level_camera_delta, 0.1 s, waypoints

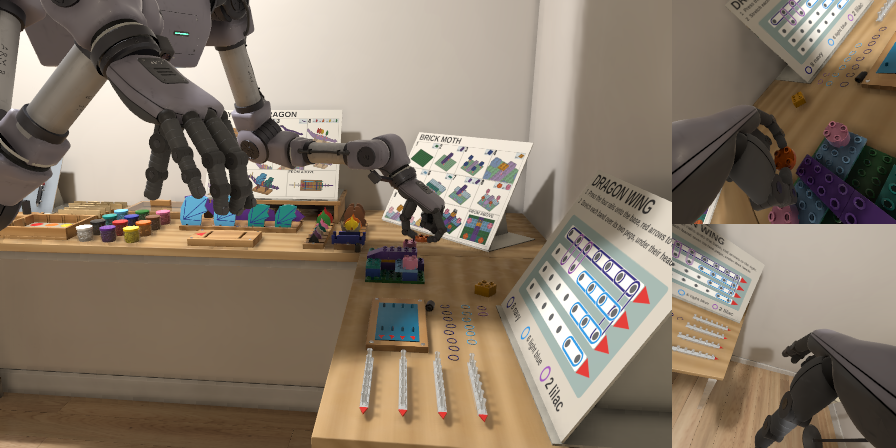R -144 106 550, 0 100 0, 88 0 -48, 96, tips 15 -12 123, 26 105 124, 5 106 125, -16 106 122, -40 102 103. L 193 345 1196, -2 100 1, -86 -2 51, 15, tips 14 -25 108, 23 -66 109, 5 -45 63, -12 -43 55, -28 -40 51. Base. Camera 414, 0 25 97, 100 1 0

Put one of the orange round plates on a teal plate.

R500499500500501500500t500500500i500500500m500500500r500500500 L440500530501464502486t504483494i499516492m500500500r500500500l500500500 B500500500
